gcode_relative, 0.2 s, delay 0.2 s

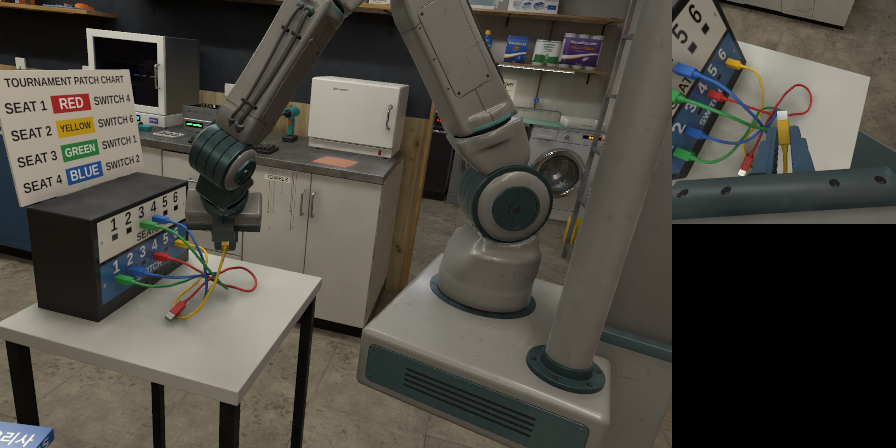R 466 148 133, 38 -48 -79, -78 -62 0, 13. Base. Camera -46 743 453, 43 -84 -33, -87 -48 10

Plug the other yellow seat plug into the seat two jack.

G91 G1 X18.7 Y12.5 Z4.3 A0.3 B-0.2 C14.7 S0.0
